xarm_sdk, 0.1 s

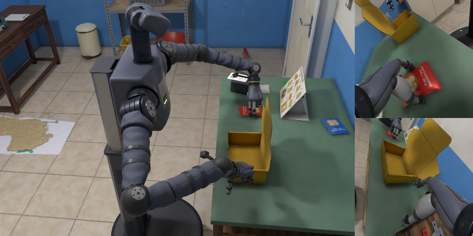R 434 -246 957, 5 7 -100, 62 78 8, 96, tips 15 -12 123, 23 106 124, 6 106 126, -10 40 66, -22 39 60. L 507 409 836, 0 -2 -100, -6 100 -2, 89, tips 15 5 124, 24 -99 125, 6 -99 125, -10 -41 57, -22 -41 51. Base. Camera 385 -1195 1987, -14 79 -60, 99 13 -6
right.set_servo_cartesian([433.8, -245.9, 957.2, 175.1, -0.1, 141.4])
right.set_gripper_position(850)
right.move_thumb(14.7, -12.0, 122.9)
right.move_index(23.4, 105.6, 124.3)
right.move_middle(6.3, 106.3, 125.8)
right.move_ring(-9.9, 40.0, 66.2)
right.move_little(-21.6, 39.5, 59.7)
left.set_servo_cartesian([506.5, 408.9, 835.5, -178.8, -0.1, -176.3])
left.set_gripper_position(789)
left.move_thumb(15.0, 4.8, 124.2)
left.move_index(23.8, -99.2, 125.3)
left.move_middle(6.4, -99.5, 125.2)
left.move_ring(-9.9, -41.4, 56.7)
left.move_little(-21.9, -41.5, 50.9)
base.move(0.0, 0.0, 0.0)

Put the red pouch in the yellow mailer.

right.set_servo_cartesian([433.6, -246.1, 957.3, 175.1, -0.1, 141.4])
right.set_gripper_position(845)
right.move_thumb(14.8, -11.5, 123.3)
right.move_index(23.4, 105.5, 124.3)
right.move_middle(6.3, 106.4, 125.8)
right.move_ring(-10.0, 40.0, 66.2)
right.move_little(-21.4, 39.4, 59.7)
left.set_servo_cartesian([506.7, 408.9, 848.4, -178.7, 0.0, -176.3])
left.set_gripper_position(657)
left.move_thumb(15.6, -21.7, 125.5)
left.move_index(22.8, -86.2, 127.1)
left.move_middle(6.3, -87.7, 125.9)
left.move_ring(-10.6, -42.1, 56.1)
left.move_little(-21.6, -41.5, 50.7)
